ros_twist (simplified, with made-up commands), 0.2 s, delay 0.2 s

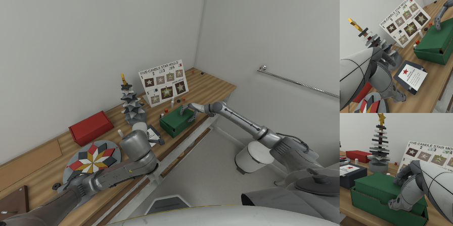R 615 -187 104, -5 57 -82, 75 56 34, 49, tips 13 15 134, 25 77 135, 7 82 135, -10 86 132. L 452 69 177, 14 1 -99, -99 -8 -14, 58, tips 10 -1 134, 17 -102 136, 7 -47 80, -11 -44 71. Base. Head -8 48. Camera 132 -13 701, 66 -9 -74, -14 -99 0

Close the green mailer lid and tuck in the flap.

right_twist: {linear: {x: -0.041, y: -0.006, z: 0.002}, angular: {x: -0.32, y: -0.17, z: -0.11}}
right_gripper: {position: 0.055}
right_thumb: {thumb_x: -0.003, thumb_y: -0.016, thumb_z: 0.003}
right_index: {index_x: 0.000, index_y: 0.010, index_z: 0.000}
right_middle: {middle_x: 0.000, middle_y: 0.004, middle_z: 0.000}
right_ring: {ring_x: 0.000, ring_y: 0.004, ring_z: -0.005}
left_twist: {linear: {x: -0.002, y: -0.001, z: 0.001}, angular: {x: 0.00, y: 0.00, z: 0.00}}
left_gripper: {position: 0.058}
left_thumb: {thumb_x: 0.000, thumb_y: 0.000, thumb_z: 0.000}
left_index: {index_x: 0.000, index_y: 0.000, index_z: 0.000}
left_middle: {middle_x: 0.000, middle_y: 0.000, middle_z: 0.000}
left_ring: {ring_x: 0.000, ring_y: 0.000, ring_z: 0.000}
cmd_vel: {linear: {x: 0.000, y: 0.000}, angular: {z: 0.00}}
head: {pan: 0.00, tilt: 0.00}
